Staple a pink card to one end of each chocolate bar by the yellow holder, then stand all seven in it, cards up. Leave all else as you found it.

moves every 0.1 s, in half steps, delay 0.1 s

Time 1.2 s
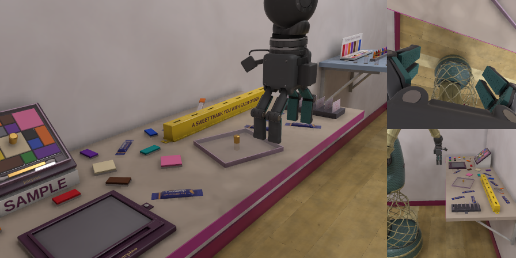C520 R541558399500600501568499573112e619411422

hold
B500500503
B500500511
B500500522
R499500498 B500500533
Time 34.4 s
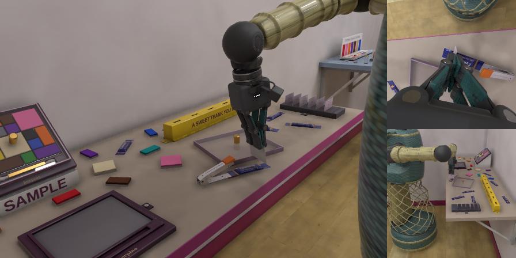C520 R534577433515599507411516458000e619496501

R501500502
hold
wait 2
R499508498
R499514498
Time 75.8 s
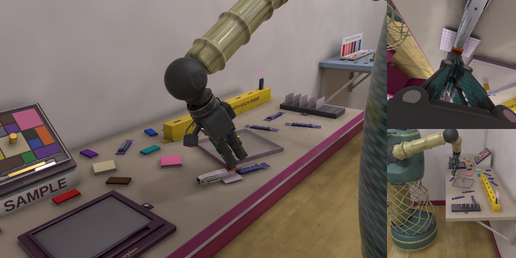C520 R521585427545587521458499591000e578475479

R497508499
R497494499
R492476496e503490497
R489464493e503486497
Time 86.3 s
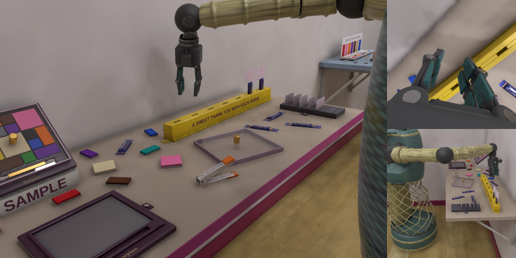C520 R489568525495599516597508478041e612501500

R444566477482520496500e428550476
R463544485489514499500e454532484
R484520491e479518494
hold
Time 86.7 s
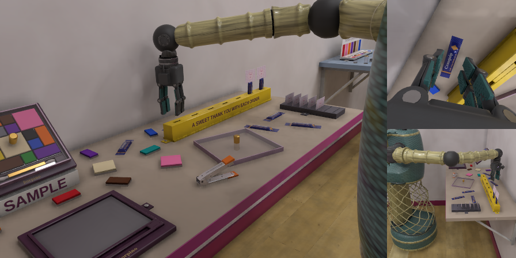C520 R476582520500600501592500462041e594513495

R501498502500500500500
hold
hold
hold
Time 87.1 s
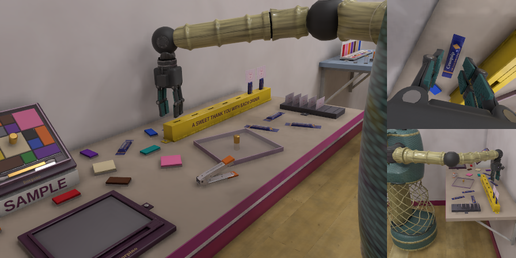C520 R475583520500600500592500461041e594514495

hold
R502500499
R503500501
hold
hold
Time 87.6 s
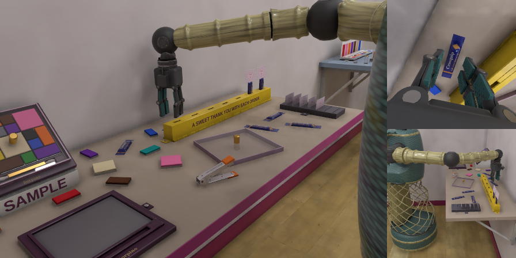C520 R476583520500600500592500461041e594513495

hold
R501520497
R501538496
R499544496
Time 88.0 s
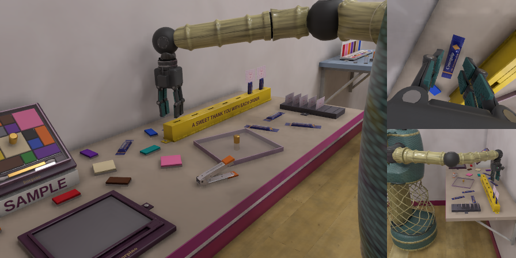C520 R476584520500600500592500461041e594514495

R499536498e500524500
R501522497
R500506500500500500483
R500500500
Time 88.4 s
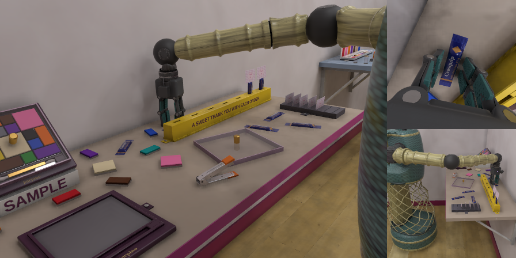C520 R476592519500600500592500461041e594518495

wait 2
R500500500
hold
R500496500
R500476500
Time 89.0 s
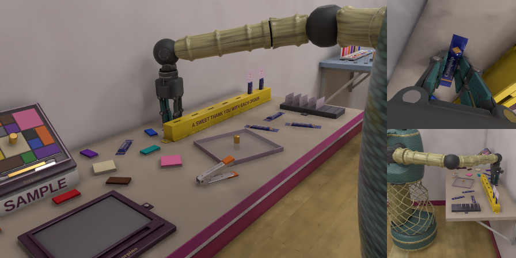C520 R476592519500600500592500461026e594518495

R502448495500496500500
R511424483500486500500e523462507
R523414469500476500500e534458512
R535432454500462500500e548462515
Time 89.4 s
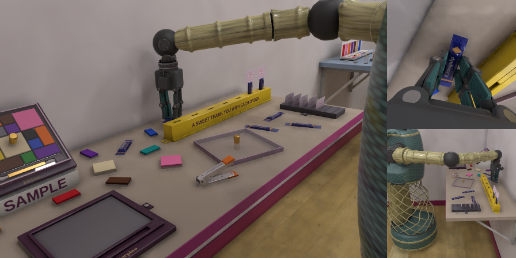C520 R477582518500600500594500465026e596513496

R543460441500450500500e555474517
R547480435500446500500e553488518
R547490435497446499500e549492515
R547496435497444499500e547498513
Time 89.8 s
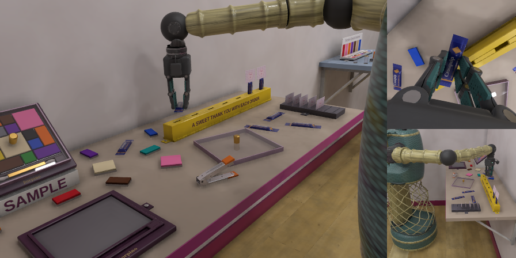C520 R486572506499600501600501498026e607506500

R547500435499444498500e546498512
R547502435499444498500e544500510
R547502435497444499500e541500509
R547502433497444499500e539502508
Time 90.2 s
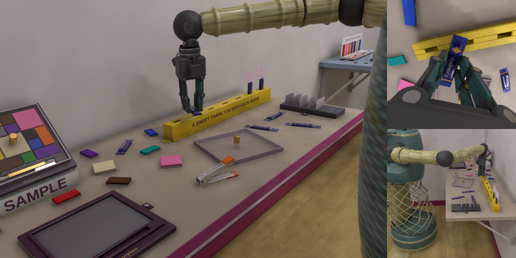C520 R496571492499600501592500538026e617505502

R549502433499444498500e536500507
R547504433499444498500e532504506
R547502435499444498500e529502505
R547502435499446498500e529502505
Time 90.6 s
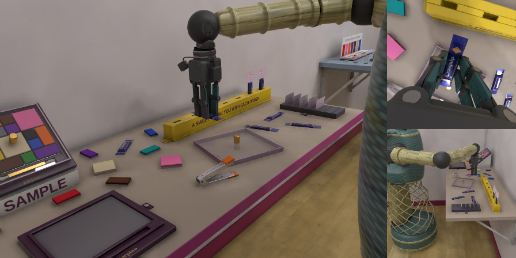C520 R506572478500600501569500572026e625505504

R547502435499446498500e529502505
R547502433497444499500e527500504
R547504433497444499500e522506503
R547506435500446500500e520504502
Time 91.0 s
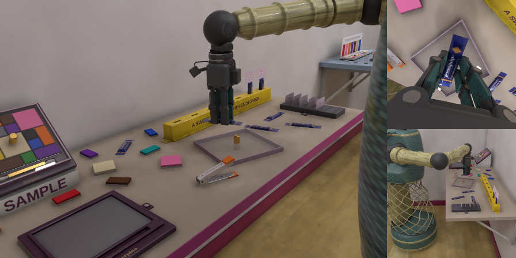C520 R517572464500600501534500594026e631505504

R547510435500444500500e515506501
R547518435499444498500e513512502
R546524436499446498500e511514502
R544542436499448498500e508526504
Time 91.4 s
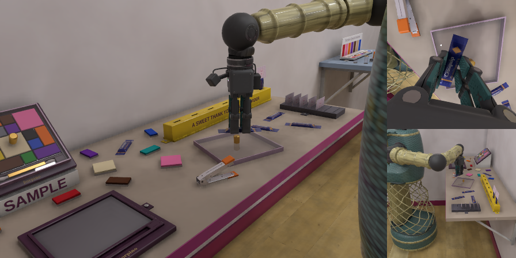C520 R527574450499600501494499600026e635507505

R539552442499452498500e503530503
R529554461499466498500e499532503
R516544478499482498500e499528503
R507524489498492501500
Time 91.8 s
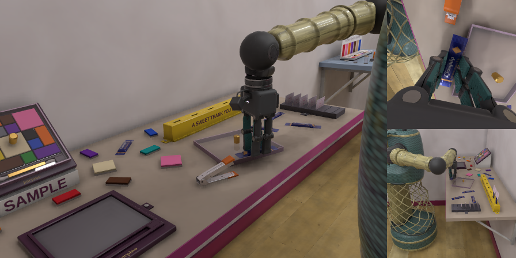C520 R536585439500600501461499592026e636513505

R502512495
hold
hold
hold
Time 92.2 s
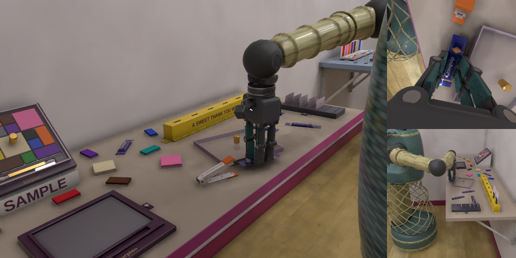C520 R537588437499600500457500590026e636515505

hold
hold
R497500499
hold
hold
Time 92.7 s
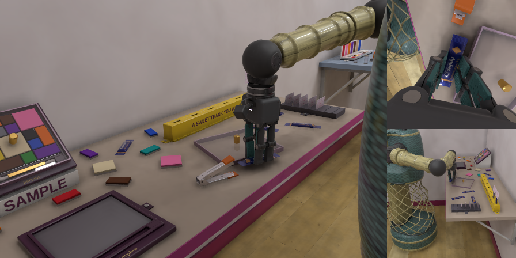C520 R536588437500600500457500590026e636515505

hold
R492504488499500504500
R483510476496500508500
R478514472496498508500
R475512477e472518497
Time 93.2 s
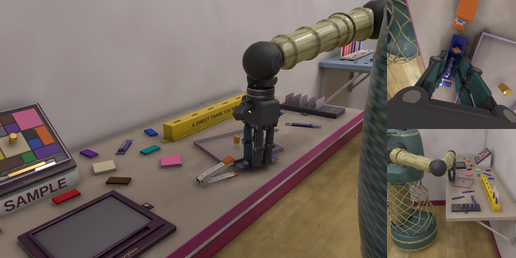C520 R534589435497600499457500590026e634516505

R475508483e467512496
R479506488e472504497
R489502493e485500499
R497500497500500500512e496502499
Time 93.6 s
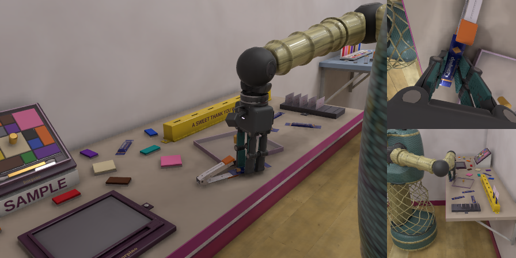C520 R529591431495600498457500590026e628518505

Re500504500
hold
hold
hold
